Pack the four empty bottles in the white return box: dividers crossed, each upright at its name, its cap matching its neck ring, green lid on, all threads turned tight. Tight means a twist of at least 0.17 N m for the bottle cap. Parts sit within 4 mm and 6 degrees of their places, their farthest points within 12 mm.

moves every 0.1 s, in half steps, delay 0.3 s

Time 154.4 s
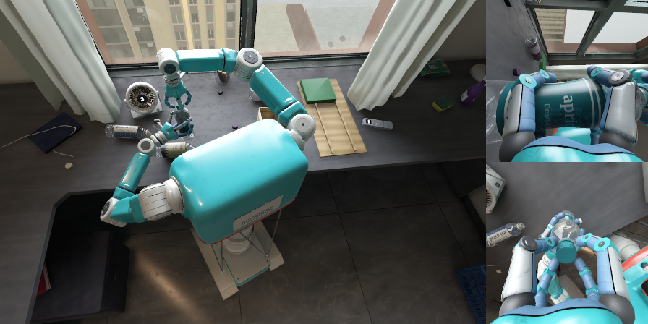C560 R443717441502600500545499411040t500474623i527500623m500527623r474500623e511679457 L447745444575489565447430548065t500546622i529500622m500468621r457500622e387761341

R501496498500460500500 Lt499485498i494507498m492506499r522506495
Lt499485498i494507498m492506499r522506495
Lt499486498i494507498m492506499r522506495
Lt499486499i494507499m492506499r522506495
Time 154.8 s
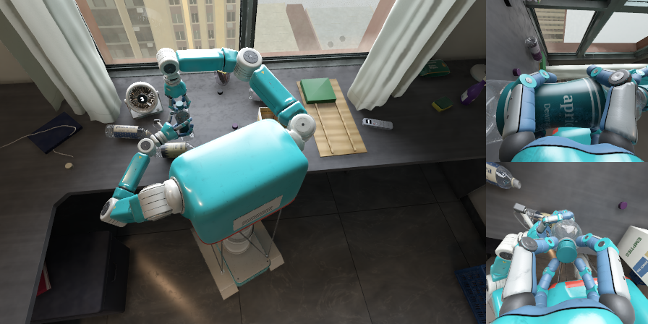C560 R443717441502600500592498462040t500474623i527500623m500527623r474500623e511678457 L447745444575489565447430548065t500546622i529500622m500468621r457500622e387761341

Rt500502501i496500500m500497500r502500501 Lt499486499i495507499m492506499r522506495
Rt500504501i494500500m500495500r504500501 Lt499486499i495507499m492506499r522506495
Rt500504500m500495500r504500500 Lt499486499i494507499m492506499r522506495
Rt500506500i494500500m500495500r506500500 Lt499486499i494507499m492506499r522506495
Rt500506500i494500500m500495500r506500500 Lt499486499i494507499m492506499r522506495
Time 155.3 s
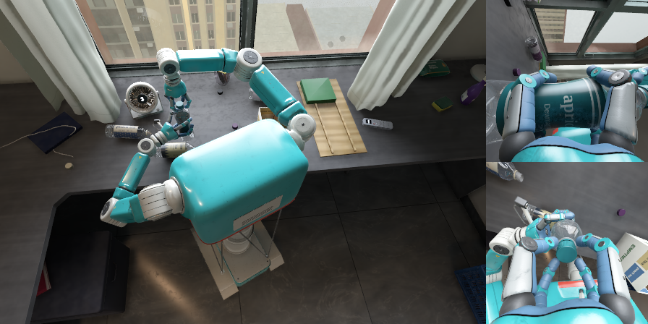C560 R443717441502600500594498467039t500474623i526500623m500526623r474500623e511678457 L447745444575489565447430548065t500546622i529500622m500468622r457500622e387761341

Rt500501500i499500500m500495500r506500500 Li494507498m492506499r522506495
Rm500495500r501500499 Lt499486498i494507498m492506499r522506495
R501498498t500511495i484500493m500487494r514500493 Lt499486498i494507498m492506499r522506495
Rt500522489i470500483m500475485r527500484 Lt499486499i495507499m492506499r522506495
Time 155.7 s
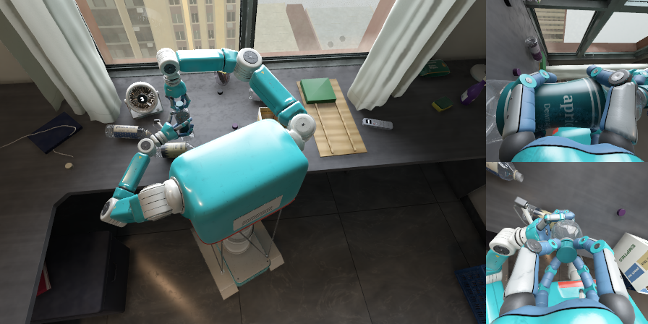C560 R443717441502600500594498467028t500479624i521500624m500521623r479500624e511678457 L447745444575489565448430548065t500546622i529500622m500468622r456500622e387761341

Rt500523488i469500481m500474483r528500483 Lt499486499i495507499m492506499r522506495
Ri471500482 Lt499486499i495507499m492506499r522506495
Lt499486499i494507499m492506499r522506495
Lt499486499i494507499m492506499r522506495
Rm500476485 Lt499486499i494507499m492506499r522506495
R501496498500502500500 Lt499486499i494507499m492506499r522506495
R501496498500518500500 Lt499486499i494507499m492506499r522506495
R501498498500540500500e503492499 Li494507498m492506499r522506495
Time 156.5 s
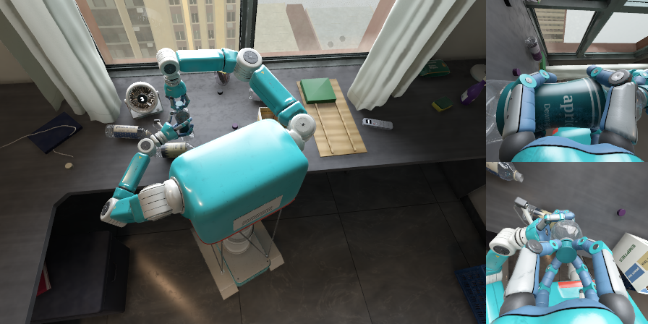C560 R443717441502600500594498467024t500480623i519500623m500517622r481500623e511679457 L447745444575489566447430548065t500546622i529500622m500468622r457500622e387761340

R501498498502568501500 Li494507498m492506499r522506495
R501496498502588501500 Lt499486498i494507498m492506499r522506495
R501496498502598501500i471499482r527499484e504486497 Lt499486499i495507499m492506499r522506495
R501498498503602499500i471499482r527499484 Lt499486499i495507499m492506499r522506495
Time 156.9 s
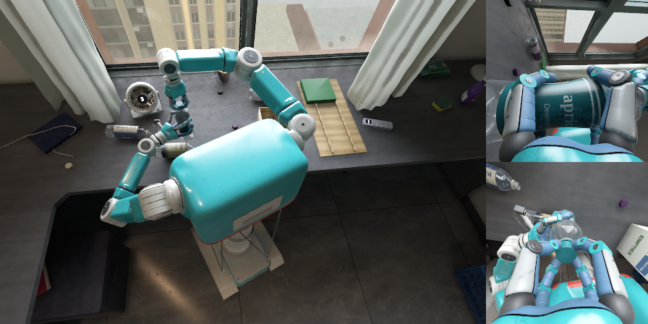C560 R443717441502600500585498448024t500480623i519500623m500517622r481500623e512678457 L447745444575489565447430548065t500546622i529500622m500468622r457500622e387761340

R501498498503600499500i471499482r527498484 Lt499486499i495507499m492506499r522506495
R501496498502600501500i472498482r527498484 Lt499485499i494507499m492506499r522506495
R501496498502602501500i472498482r527498484e504486497 Li494507499m492506499r522506495
R501498498503602499500i472498483r527498484 Li494507499m492506499r522506495
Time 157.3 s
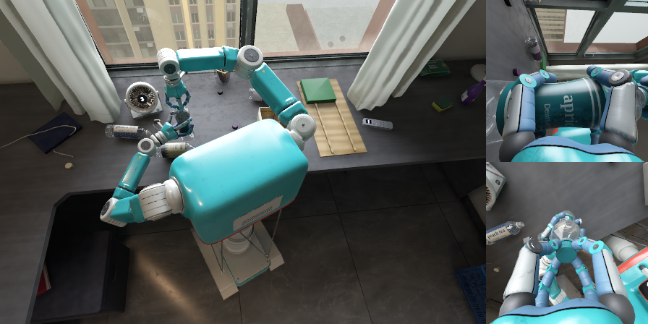C560 R443717441502600500529499404024t500480623i519500623m500517622r481500623e512675456 L447745444575489565447430549065t500546622i529500622m500468622r457500622e387761341

R501498498503600499500i472498483r527498484 Lt499485498i494507498m492506499r522506495
R501498498504600500500i472498483r527498484e505486496 Lt499486498i494507498m492506499r522506495
R503496499503602502500i472498483r527498484 Lt499486498i494507498m492506499r522506495
R503496499502602501500i472498483r527498484e505482496 Lt499486498i495507499m492506499r522506495
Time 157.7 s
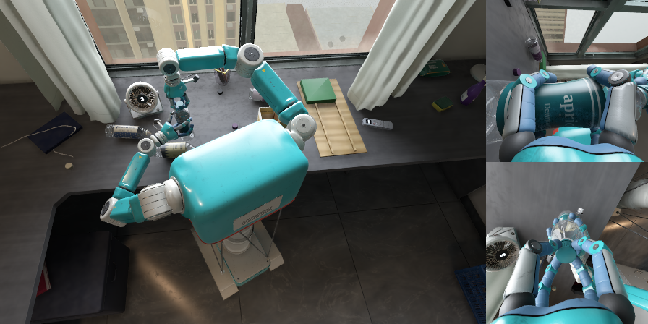C560 R443717441502600499456500410024t500480623i519500623m500517622r481500623e513673456 L447745444575489565448430548065t500546622i529500622m500468622r456500622e387761341

R503498499502600501500i472498483r527498484 Lt499486499i495507499m492506499r522506495
R501498498503600499500t500524485i469498479m500473482r530498480 Lt499486499i495507499m492506499r522506495
R501498498503602499500t500527483i466498476m500470479r533498477e503482490 Lt499486499i494507499m492506499r522506495
R501496498503602499500t500529481i463498472m500467475r536498473 Li494507499m492506499r522506495
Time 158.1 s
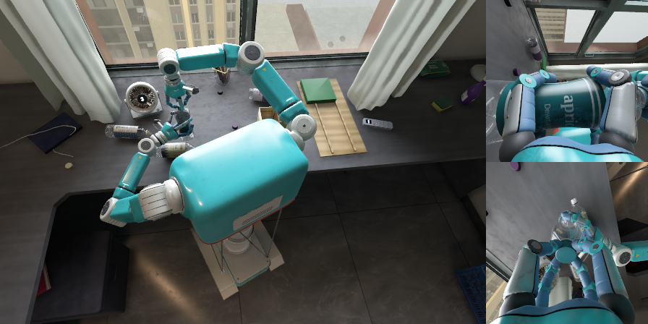C560 R443717441502600500406501465024t500480623i519500623m500517622r481500623e513670455 L448745444575489565448430548065t500546622i529500621m500468622r456500622e387761341

R501496498503600502500i464498472r536498473 Li494507499m492506499r522506495
R501496498503600502500i464497473r536497474e503480490 Lt499486498i494507498m492506499r522506495
R503498499503602499500i464497473r536497474 Lt499486498i494507498m492506499r522506495
R502498497503602499500i464497473r536497474 Lt499486498i494507498m492506499r522506495
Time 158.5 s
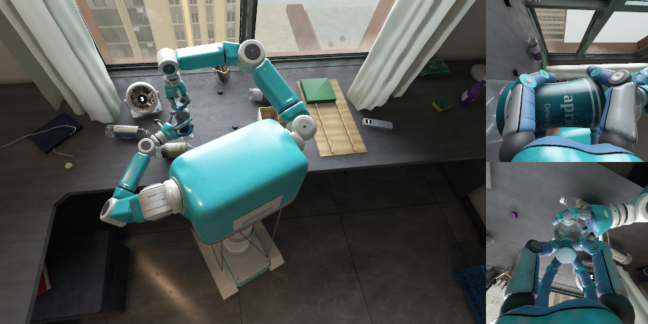C560 R443717441502600499408502539023t500480623i518500623m500517622r481500623e514666453 L448745444575489565448429548065t500546622i529500622m500468622r456500622e387761341

R502498497503600499500i464497473r535497474e502480488 Lt499486499i494507499m492506499r522506495
R501496498502600501500i464497473r535497473 Lt499486499i494507499m492506499r522506495
R501496498503600502500i464497473r535497473 Lt499486499i494507499m492506499r522506495
R501498498500466500500i464497473r536497473e498506503 L501498498500500500500t499486498i494507498m492506499r522506495
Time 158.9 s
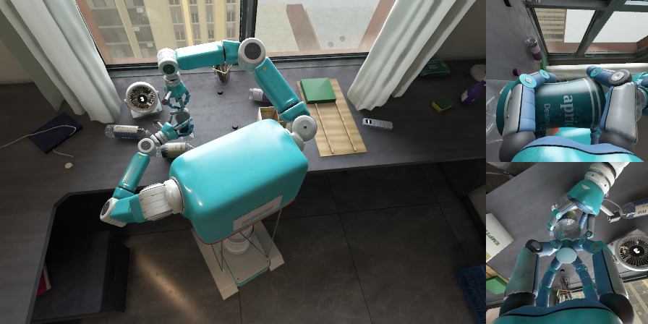C560 R443717441502600500460501591023t500481623i518500623m500517622r481500623e514663451 L447745444575489565448429548064t500546622i529500621m500468622r456500622e387761341

Ri464497473r536497474 Lt499487498i497507499m492503499r519506496
Ri464497473r536497474 Lt499488498i499507500m492502500r518506497
Ri463497473r536497474 Lt499488499i500507501m492502500r518506497
Rt500528482i464497473r536497473 Li500507500m492501500r518506496
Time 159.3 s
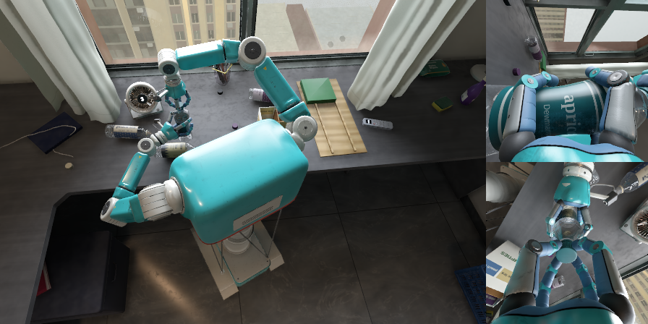C560 R443717440501600499479501598023t500481623i518500623m500518622r481500623e514660450 L448745444575489565448429548059t500544622i525500621m500471621r460500621e387761341

R503498499501506498500i464497473r536497473 Lt499488499i499507500m492502500r518506497
R503498499501520498500i464497473r536497473 Li499507499m492502499r518507496
R503496499503528499500i464497473r536497473 Li499507500m492502500r518507497
R503496499503526499500i464497473r536497473 Li499507500m492502500r518507497
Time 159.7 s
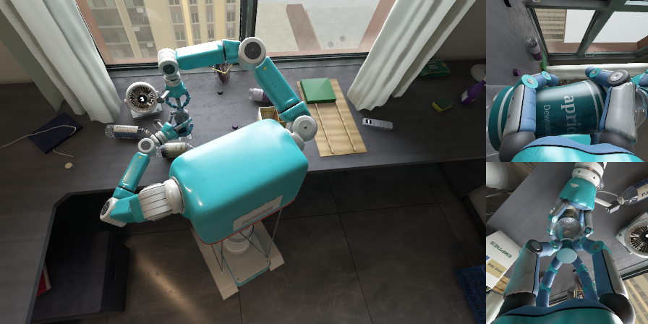C560 R443717441501600499473501596023t500481623i518500623m500517622r481500623e514661450 L448745444575489565448429548059t500544622i526500621m500471621r460500621e387761341

R502496501501520498500i464497473r536497473 Lt499488498i499507500m492501500r518507496
Ri464497473r536497473 Lt499488498i499507499m492502499r518507496
Ri464497474m500467476r536497473 Lt499488498i499507499m492502499r518507496
Ri464497474r536497473 Li499507500m492502500r518507497
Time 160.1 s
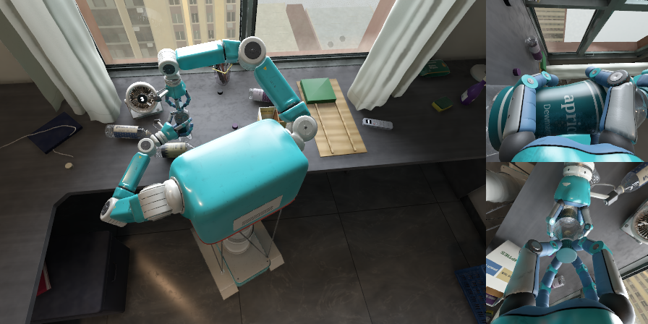C560 R443717441502600499491501600023t500481623i518500623m500517622r481500623e514660450 L448745444575489565448429548059t500544622i526500621m500471621r460500621e387761341

Ri464497474r536497473 Li499507500m492501500r518507496
R503498499503504499500i464496474r536496473 Li499507500m492501500r518507496
R503498499503510499500i464496474r536496473 Lt499488499i499507500m492501500r518507497
R503496499503514499500i464496474r536496473 Lt499488499i499507500m492501500r518507497
R503496499501514498500i464496474r536496473 Lt499488499i499507500m492501500r518507497
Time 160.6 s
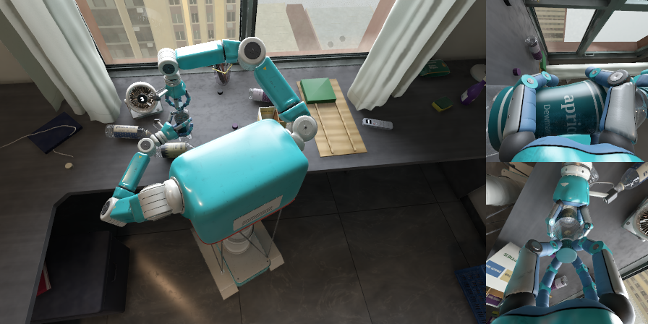C560 R443717441502600499494501600023t500481623i518500623m500517622r481500623e514660450 L448745444575489565448429548059t500543622i526500621m500471621r460500621e387761341

R502496501500510500500i464496474r536496473 Li499507500m492502500r518507497
R502498501500506500500i464496474r536496473 Li499507500m492502500r518507497
Ri464496474r536496473 Li499507500m492502500r518507497
Ri464496474r536496473 Li499507500m492501500r518507497
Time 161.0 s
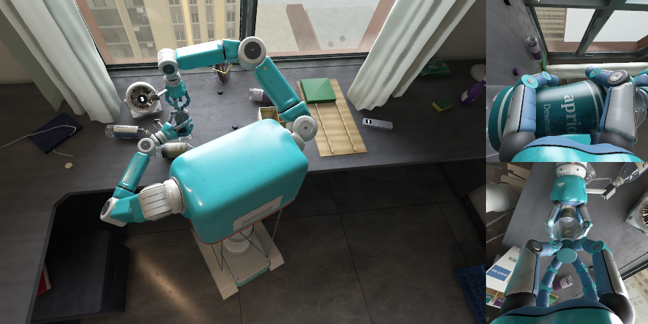C560 R443717441502600499502501600023t500481623i518500623m500518623r481500623e514660449 L448745444576489565448429549059t500544622i526500621m500471621r460500621e387761341

Ri464496474r536496473 Lt499488498i499507499m492501499r518507496
Ri464496474r536496473 Lt500493499i499503500m497501500r510503499
Ri464496474m500467475r536496473 Lt500499500i500501500m499500500r501500500
Ri464496474r536496473 Lt500501500i502500500m500499500r499500500
Ri464496474r536496473 Lt500502500i503500500m500497500r498500500
Ri464496474r536496473 Lt500502500i504500500m500496500r498500500
Ri464496474r536496473 Lt500506500i512500501m500488501r495500501
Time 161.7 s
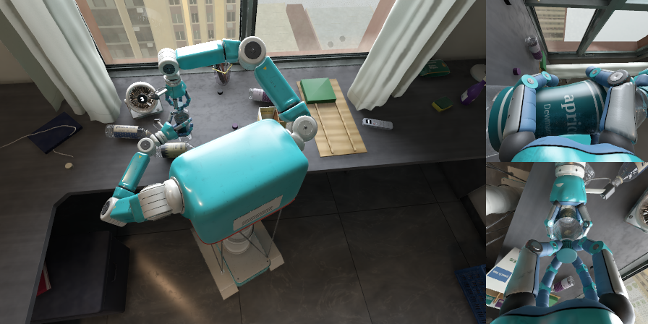C560 R443717441501600499504501600023t500481623i518500623m500518623r481500623e514660450 L448745444576489565448430549060t500545622i526500621m500471621r459500621e387761341

Ri464496474r536496473 Lt500515500i529500501m500472501r485500501
Ri464496474r536496473 Lt500526499i534500502m500465501r474500501
R501498498i464496474m500468476r536496473 Lt500526497i532500501m500470500r467500497
Ri464496474r536496473 Lt500512499i520500500r484500499
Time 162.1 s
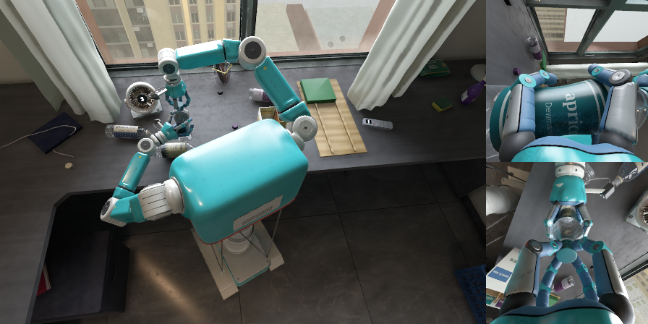C560 R443717441501600499504501600023t500481623i518500623m500517622r481500623e514660450 L447745444575489565448430549070t500549623i530500621m500466621r454500621e387761341

Ri464496474r536496473 Lt500500501m500493500r498500500
Ri464496474r536496473 Lt500494502
Ri464496474r536496473 Lr504500501
Ri464496474m500468477r536496473
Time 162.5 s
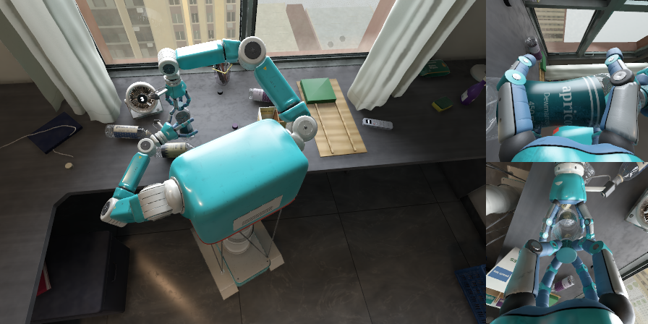C560 R443718441502600499504501600023t500481623i518500623m500517622r481500623e514660449 L447745444575489565448430548126t500577621i567500624m500431623r423500621e387761341

Ri464496474r536496473
Ri464496474r536496473
Ri464496474r536496473
Ri464496474r536496473
Ri464496474r536496473
Ri464496474r536496472
Ri464495474r536496472
Ri464495474r536496472
Ri464495474r536496473
Rt500527483i466495477m500471480r534495476
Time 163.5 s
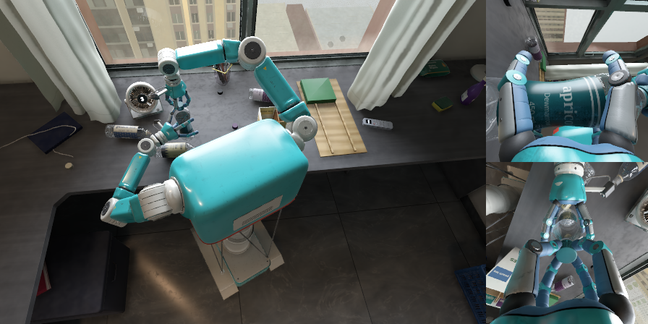C560 R443717441502600499504501600023t500481623i518500623m500517622r482500623e514660449 L447745444575489565448430548126t500571623i571500623m500429623r429500623e387761341

Rt500521488i473494484m500478487r527495483
Ri473494484r527495483
Rt500522487i473494484r527494483 L497498496
Rt500524486i473494484r527494483 L491498488
Ri473494484r527494483 L477500476
Ri472494484r527494483 L461502464
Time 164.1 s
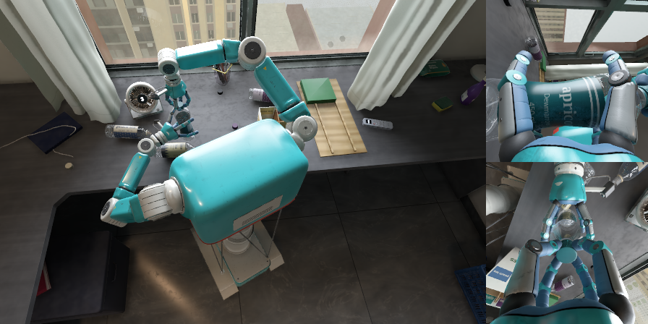C560 R443717441502600499504501600024t500481623i519500623m500517622r481500623e514660449 L447745444575489565448430548126t500571623i571500623m500429623r429500623e387761341

Ri472494484r527494483 L449506455
Ri472494483r527494483 L447506452
Ri472494483r527494483 L454504456
Ri472494483r527494483 L469500469
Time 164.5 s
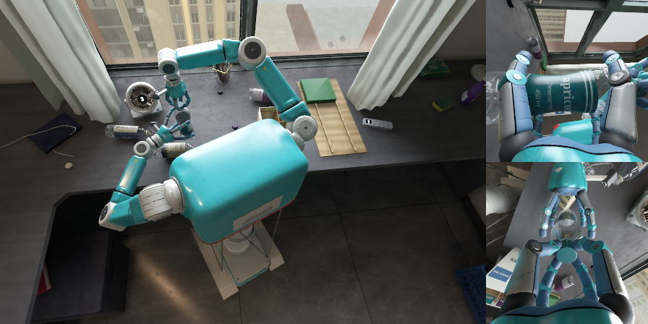C560 R443717441502600499504501600024t500481623i519500623m500518622r481500623e514660449 L442746440575489565448430548126t500571623i571500623m500429623r429500623e386761335

Ri472494483r527494483 L482500483
Ri472494483r527494483
Ri472494483r527494483
Ri472494483r527494483
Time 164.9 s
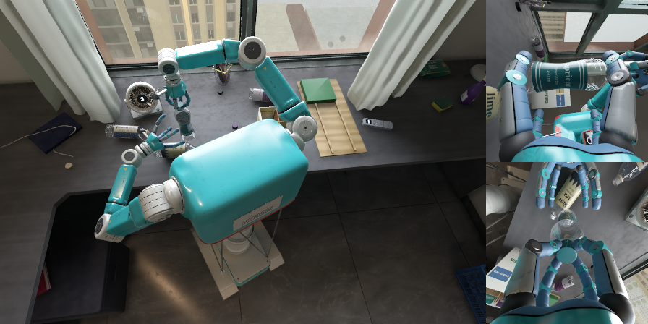C560 R443717441502600499504501600024t500481623i519500623m500518622r481500623e514660449 L433747431575489565448429548126t500571623i571500623m500429623r429500623e386761324

Ri472494483r527494483
R503494499i472494483r527494483 L500492496498500503500
R504486500500498500500i472494483r527494483 L498480492495500509500
R511472501500496500500i472494483r527494483 L495464488486500520500
R520458505500494500500i472494483r527494483 L495450481477500533500
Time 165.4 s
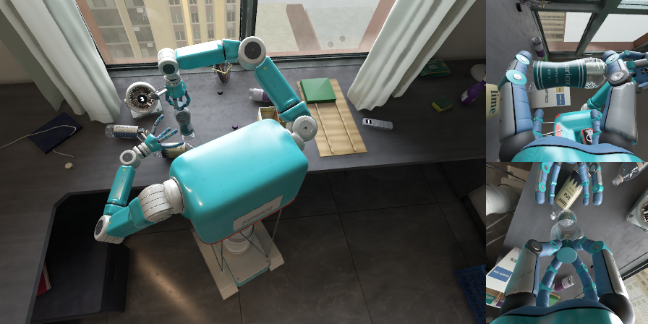C560 R443717441502600499504501600024t500481623i519500623m500518622r481500623e514660449 L432747430575489565448429548126t500571623i571500623m500429623r429500623e386761324

R531444506500490500500i472494483r527494483e531470502 L493442475472500542500
R541434509502486501500i472494483r527494483e540464502 L492442473469502547500
R549428511502482501500i472494483m501478488r527494483e546466508 L492446473465504549500
R554430514500478500500i472494483r527494483e550472512 L491450475464502548500
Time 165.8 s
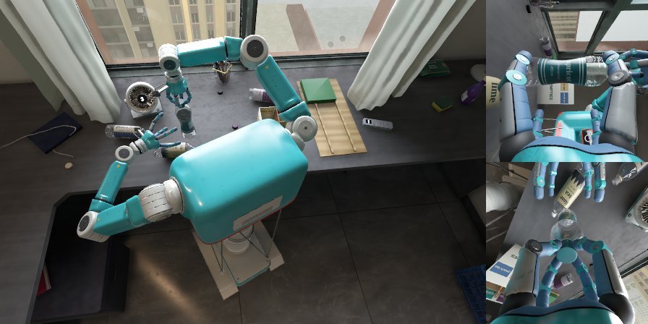C560 R445712442502600499502501600024t500481623i519500623m500518622r481500623e517658450 L431741428575507565459428555126t500571623i571500623m500429623r429500623e373745323

R557434516500476500500i472494483r527494484e552476513 L493454475464502548500
R559438517500476500500i472494483r527494483e557480514 L494458474464504548500
R564440517500476500500i472494483r527494483e558482512 L493458475464506548500
R566444517500476500500i472494483m501478487r527494483e559486513 L494460474464506548500
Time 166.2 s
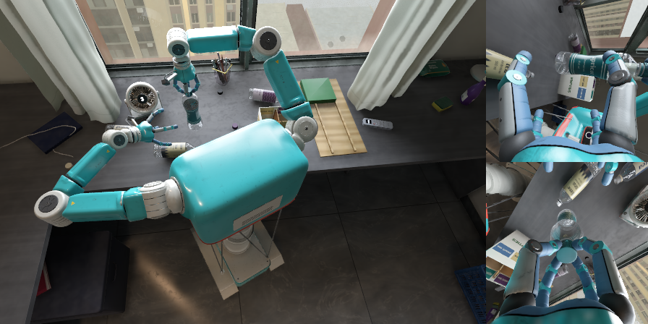C560 R455698444501600500488500599024t500481623i519500623m500518622r481500623e527650451 L429732422566548557485433573126t500571623i571500623m500429623r429500623e362708326

R568448518500474500500i472493483r527494484e560488511 L494460474464506548500
R568450518500476500500i472493483r527494484 L495462472462506547500
R566454517500480500500i472493483r527493484 L494464469463508546500
R557460516500482500500i472493483m501478488r527493484 L493464468464508544500
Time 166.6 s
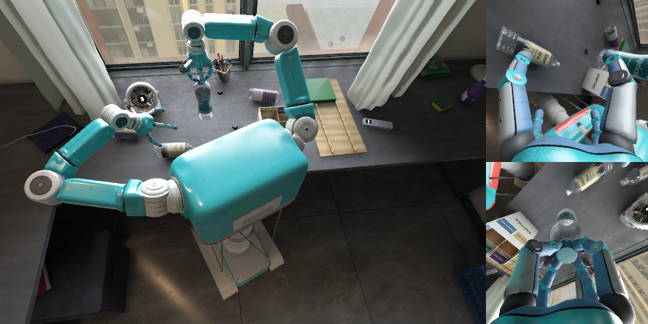C560 R469686448501600500470500595024t500481623i519500623m500518622r481500623e539646454 L426724416543582538509454589126t500571623i571500623m500429623r429500623e362693338

R546468512500488500500i472493483m501478488r527493484 L494466469468506537500
R531478506500494500500i472493483m501478488r527493484 L495474476479504525500
R517488503501496498500i472493483m501478488r527493484 L495484484488502514500
Ri472493483m501478488r527493484
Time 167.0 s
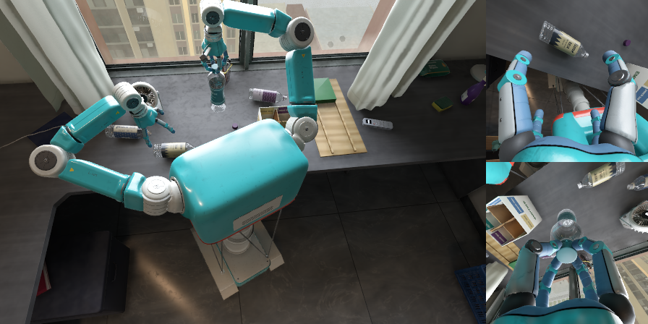C560 R483676452500600501455499589024t500481623i519500623m500518622r481500623e552645456 L424717409513598512524486596126t500571623i571500623m500429623r429500623e367682354

Ri472493483m501478488r527493484 L499496497499500502500
Ri472493483m501478488r527493484
R501496498i472493483m501478488r527493484
Ri472493483m501478488r527493484 B497500499
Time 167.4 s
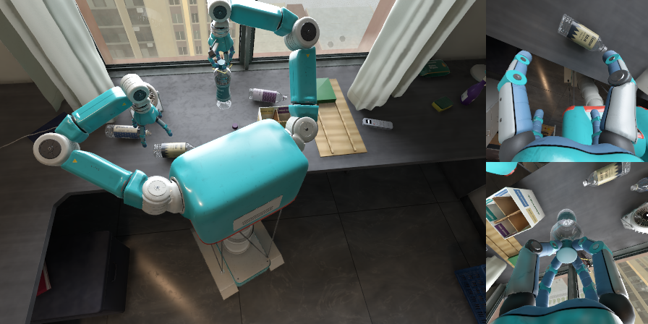C560 R487674453500600501451499587024t500481623i519500623m500518623r481500623e555645456 L422714406500600501527499596126t500571623i571500623m500429623r429500623e370677359

Ri471493483m501478488r527493484 B487500494
Ri471493483m501478488r527493484 B472500487
Ri471493483m501479488r527493484 B459501480
Ri471493483m501479488r527493484 B450500476
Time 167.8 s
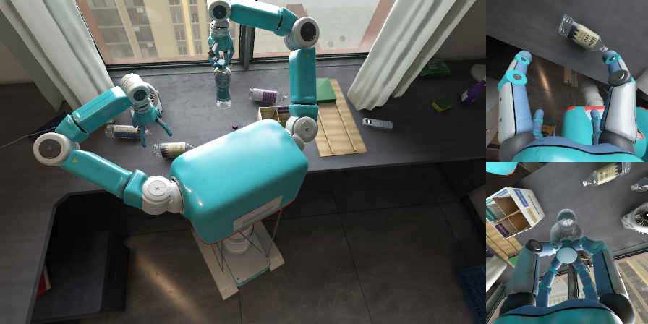C560 R487674453501600501452500587024t500481623i519500623m500518623r481500623e555645456 L422714406500600500527500596126t500571623i571500623m500429623r429500623e370677358

Rt500524486i471493483m501479488r527493484 L504498497 B445500473
R500500500i471493483m501479488r527493484 B446500470
Ri471493483m501479488r527493484 B452499471
Ri471493483m501479488r527493484 B461498474
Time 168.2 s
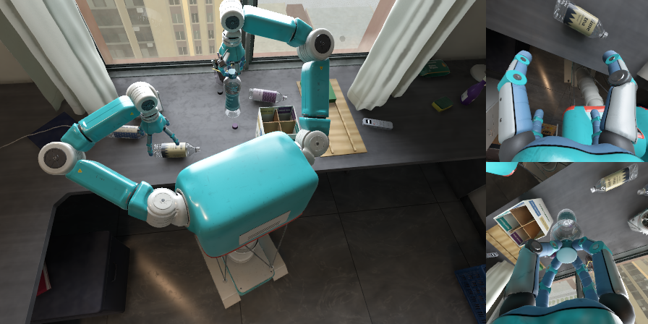C560 R499673439500600501455499589024t500481623i519500623m500518623r481500623e567645439 L432714394500600501530499595126t500571623i571500623m500429623r429500623e377677349

Ri471493483m501479488r527493484 B475498477
Ri471493483m501479488r527493484
Ri471493483m501479488r527493484 L497500505
Ri471493482m501479487r527493483
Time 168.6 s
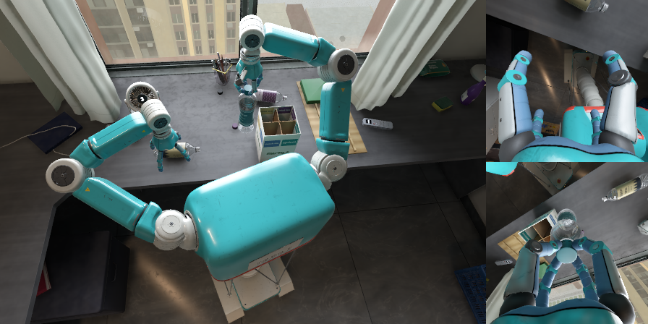C560 R512673420500600501460499591024t500481623i519500623m500518623r481500623e580645418 L443714379500600501535499594126t500571623i571500623m500429623r429500623e386677337

R498496495i471493482m501479487r527493483
Ri471493483m501479488r527493484
Ri471493482m501479488r527493483
Ri471493482m501479488r527493483
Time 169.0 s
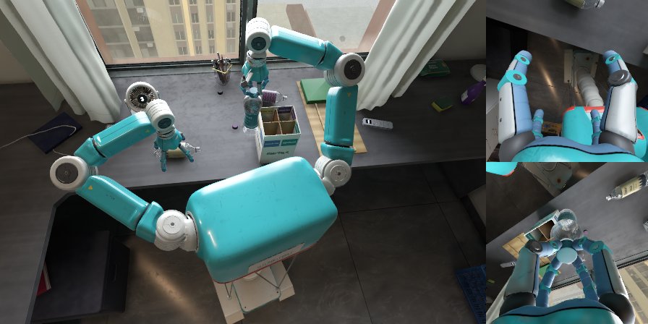C560 R516674420501600500463500593024t500481623i519500623m500518623r481500623e584645413 L445714380500600500538500592126t500571623i571500623m500429623r429500623e388677339

Ri471493482m501479488r527493483 L500498500
Ri471493482m501479488r527493483
Ri471493482m501479488r527493483
R504496500500502500500i471493482m501479488r527493484 B500500500
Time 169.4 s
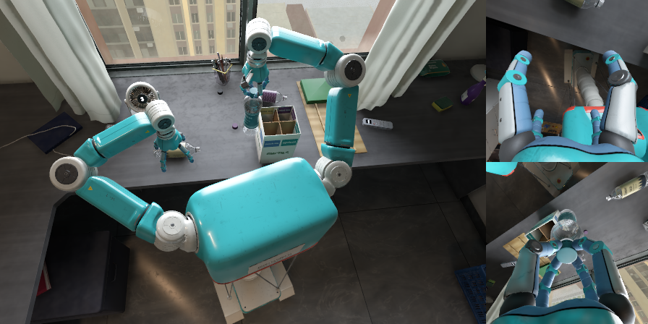C560 R516674419501600501463500593024t500481623i519500623m500518622r481500623e584645413 L445714380500600501538499592126t500571623i571500623m500429623r429500623e388677339

R517488503500510500500t500524485i471493482m501479488r527493484
R536480504500522500500i471493482m501479489r527493484
R561476509500540500500i471493482m501479489r527493484
R580478513500554500500i471493482m501479488r527493484
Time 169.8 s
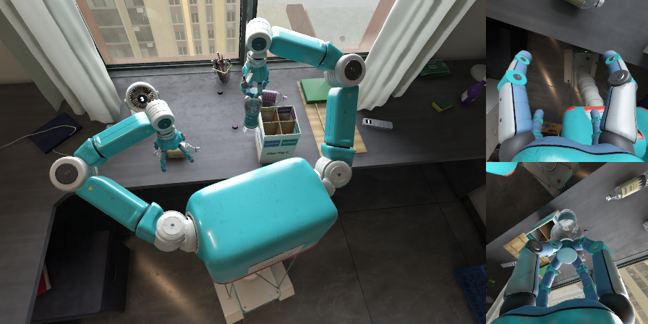C560 R516674419501600501463499593024t500481623i519500623m500518622r481500623e584645413 L445714380500600501538499592126t500571623i571500623m500429623r429500623e388677340

R587484517502560501500i471493481m501478487r527493483
R590492516502562501500t500523487i471493482m501477487r527493484
R590502516500564500500t500522487i471493482m501476486r527493483e579508478
R587510517500564500500i471493482m501476486r527493483
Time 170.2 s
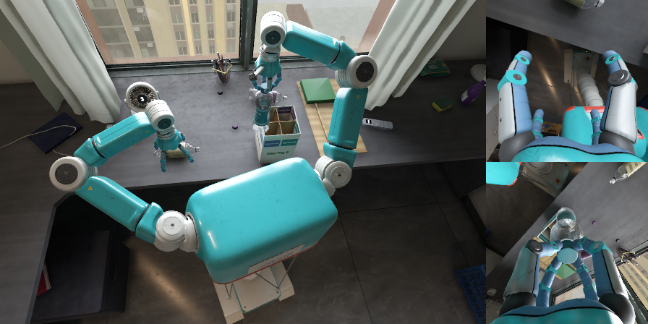C560 R528670421501600500490500599024t500482622i519500623m500519623r481500623e594644412 L446714380500600501538499592126t500571623i571500623m500429623r429500623e388677340

R583516515500560500500i471493482m501475486r527493483
R573522513500552500500i471493482m501475486r527493483
R552522509500538500500i471493482m501475486r527493484
R532518504500524500500i471494482m501475486r527493484
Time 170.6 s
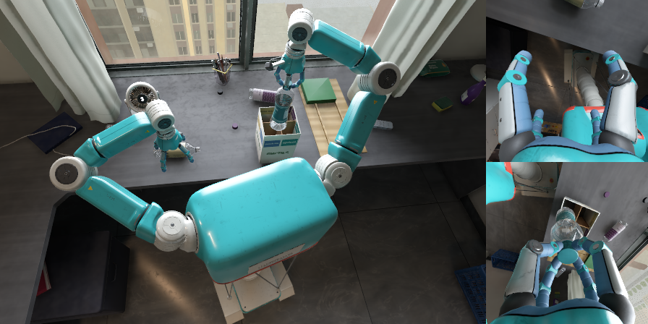C560 R547670425500600501537499593024t500483622i519500623m500520623r481500623e611646407 L446714380500600501538499592126t500571623i571500623m500429623r429500623e388677340

R513510501t500521488i471494482m501475486r527493484
Ri471494482m501475485r527494483
R498496499500500500500i471494482m501475485r527494483
Ri471494482m501475485r527494484
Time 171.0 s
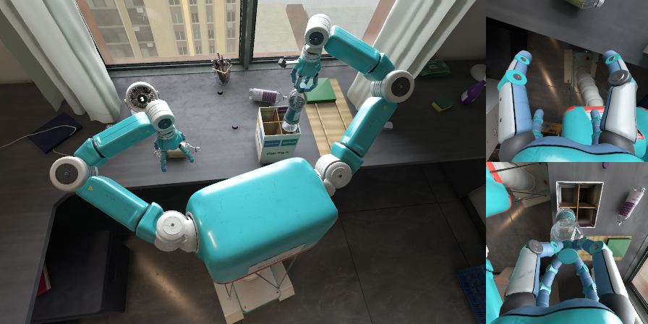C560 R559675428500600500563500578024t500483622i519500623m500520623r481500623e621651404 L446714380500600501538499592126t500571623i571500623m500429623r429500623e388677340

R501498498i471494482m501475485r527494484
R501502498503500499500i471494482m501475485r527494483
R499504497i471494482m501475485r527494483
R499506497504498497500i471494482m501475485r527494484
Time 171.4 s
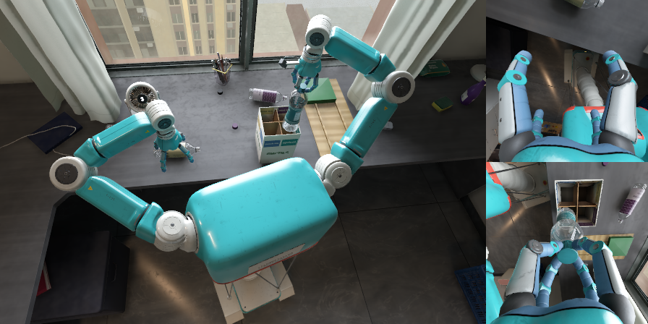C560 R559676428500600500564500577024t500483622i519500623m500520623r481500623e622651404 L446714380500600501538499592126t500571623i571500623m500429623r429500623e388677340

R499506497504498497500i471494482m501474485r527494484
R501506498i471494482m501474485r527494484
R501508498t500521488i471494482m501474484r527494483
R500508500i471494482m501474484r527494483
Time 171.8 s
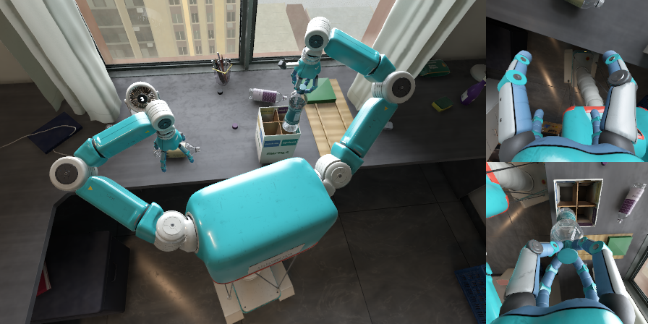C560 R559677428501600502564498577024t500483622i519500623m500520623r481500623e622651404 L446714380500600501538499592126t500571623i571500623m500429623r429500623e388677340

R500508500i471494482m501474484r527494483
R499508497i471494482m501474484r527494483
R502506497i471494482m501474484r527494483
R501506498i471494482m501474484r527494483
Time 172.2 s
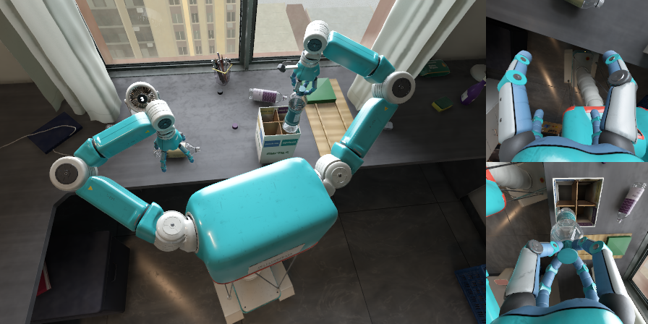C560 R559679428502600503563497577024t500482622i519500623m500519623r481500623e622652405 L446714380500600501538499592126t500571623i571500623m500429623r429500623e388677340

R501506498i471494482m501474484r527494483
R501504498i471494482m501474484r527494483
R501502498i471494482m501474484r527494483
Rt500520489i471494482m501474484r527494484
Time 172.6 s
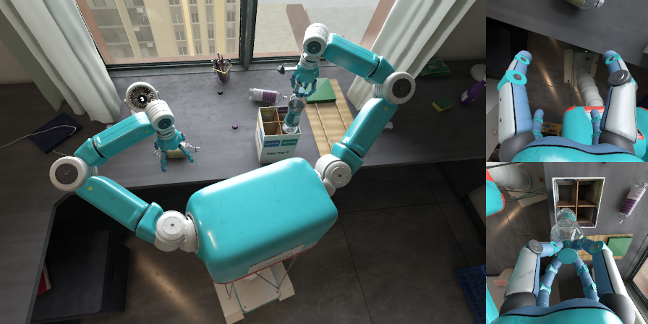C560 R559681428501600503563497577024t500482622i519500623m500519623r481500623e623652405 L446714380500600501538499592126t500571623i571500623m500429623r429500623e388677340

Ri471494482m501474484r527494484
Ri471495482m501474484r527494484
Ri471495482m501474484r527494483
R501500498i471495482m501474484r527494483
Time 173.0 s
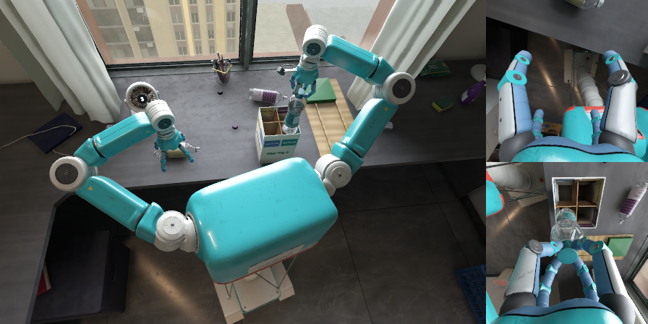C560 R559682428501600503563497577024t500482622i519500623m500519623r481500623e623653405 L446714380500600501538499592126t500571623i571500623m500429623r429500623e388677340

R501510498i471495482m501474484r527494483
R501526498i471495482m501474484r527495483
R501546498i471495482m501474484r527495483
R499564497i471495482m501474484r527495483e513514501
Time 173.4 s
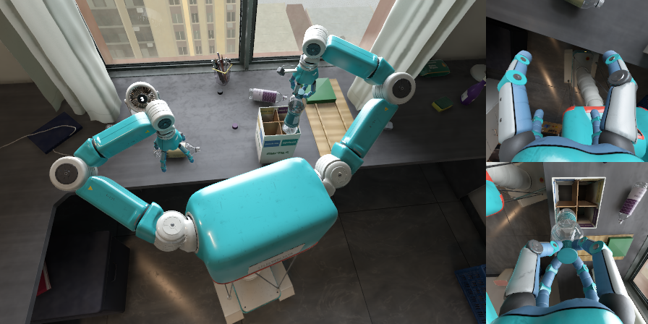C560 R559683428501600503563497577024t500482623i519500623m500519623r481500623e623653405 L446714380500600501538499592126t500571623i571500623m500429623r429500623e388677340

R501576498i471495482m501474484r527495484
R501580498i471495482m501474484r527495484
R501584498i471495482m501474484r527495484
R500582500i471495482m501474484r527495483
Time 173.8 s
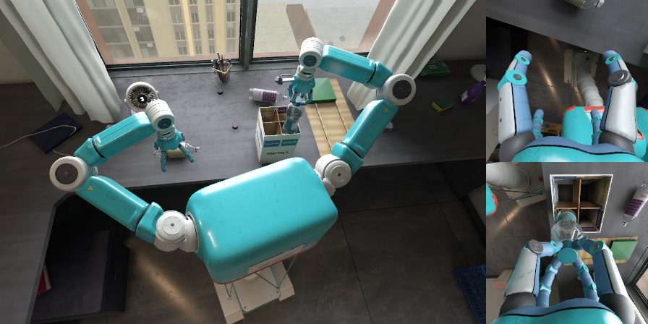C560 R559695428502600503563497577024t500482623i519500623m500519623r481500623e626656405 L446714380500600501538499592126t500571623i571500623m500429623r429500623e388677340

R499582497i471495482m501474484r527495483
R499578497i471495482m501474484r527495483
R501570498i471495482m501474484r527495483e500514509
R501560498i471495482m501474484r527495484
